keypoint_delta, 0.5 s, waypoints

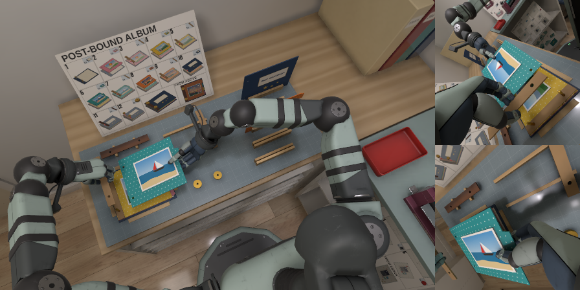R -126 826 272, -83 17 -53, 9 98 18, 0, tips 13 33 104, 17 46 105, 3 45 106, -11 47 103. L -316 819 215, -1 100 0, -91 -1 -41, 17, tips 11 -25 104, 19 -54 105, 5 -54 105, -8 -36 48. Base. Camera 952, 1 93 37, 100 -1 0

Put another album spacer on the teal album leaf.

R463520491500496499502496495t502517493i500491497m501494498r500500500 L500500500514500506488500495t500495499i500502499m500503499r500500500 B500500500
